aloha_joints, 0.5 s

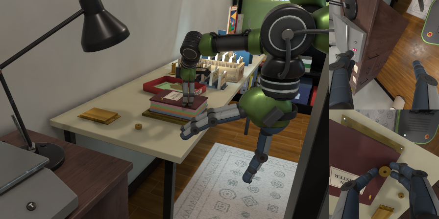R joints 26 -22 101 -36 -60 -112, 290 -369 890, -1 1 -100, -15 99 1, 25, tips 0 -21 145, 12 21 146, -12 20 146. L joints -14 -49 136 1 -91 14, 232 219 1014, 59 -1 -81, -81 0 -59, 126, tips 0 75 145, 12 -74 147, -12 -74 147. Torso joints 826. Base. Camera 306 674 1286, 6 -92 -39, -100 -8 3
[-0.249, -0.859, 2.373, 0.010, -1.581, 0.244, 1.00, 0.000, 0.075, 0.145, 0.012, -0.074, 0.147, -0.012, -0.074, 0.147, 0.453, -0.386, 1.771, -0.633, -1.055, -1.953, 0.19, 0.000, -0.021, 0.145, 0.012, 0.021, 0.146, -0.012, 0.020, 0.146, 0.826, 0.000, 0.000, 0.000]

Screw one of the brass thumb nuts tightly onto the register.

[-0.252, -0.859, 2.373, 0.010, -1.581, 0.247, 1.00, 0.000, 0.075, 0.145, 0.012, -0.074, 0.147, -0.012, -0.074, 0.147, 0.525, -0.425, 1.794, -0.468, -0.823, -2.359, 0.02, 0.000, -0.009, 0.141, 0.012, 0.012, 0.144, -0.012, 0.011, 0.143, 0.826, 0.000, 0.000, 0.000]
